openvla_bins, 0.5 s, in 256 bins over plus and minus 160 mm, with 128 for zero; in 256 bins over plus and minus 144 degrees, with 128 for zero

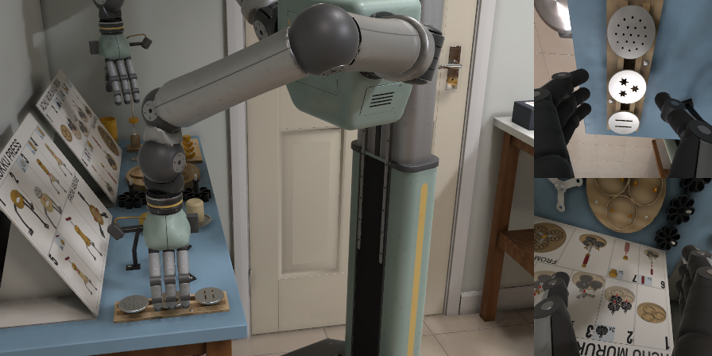R -377 -218 1583, 1 93 36, 50 31 -81, 126, tips 0 -75 145, 23 74 147, 0 74 147, -23 74 147. L -168 188 1092, 1 94 35, -17 -34 93, 77, tips 0 48 145, 23 -47 147, 0 -47 147, -23 -47 147. Base. Camera 620, -1 -93 -36

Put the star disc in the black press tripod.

128 128 128 128 128 128 255 128 128 128 128 128 128 128 128 128 128 128 128 128 144 134 128 128 128 135 128 125 128 128 133 128 128 133 128 128 133 128 128 128 128
